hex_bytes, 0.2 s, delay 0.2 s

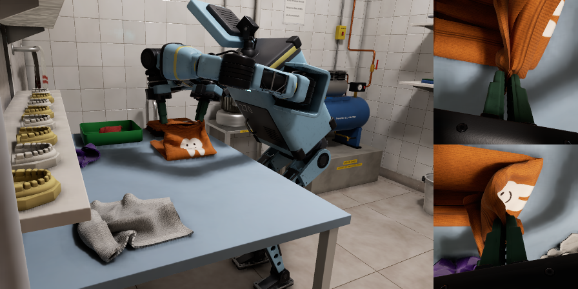R -56 244 1163, -23 89 -40, 77 -9 -63, 4. L -178 246 1117, 14 99 -9, 44 -14 -89, 6. Base. Camera 1129, 1 28 96, 100 -3 0

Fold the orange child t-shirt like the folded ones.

8746F87FA7BF7E28A4FFE7F774084577C7F27F2EF4800800800
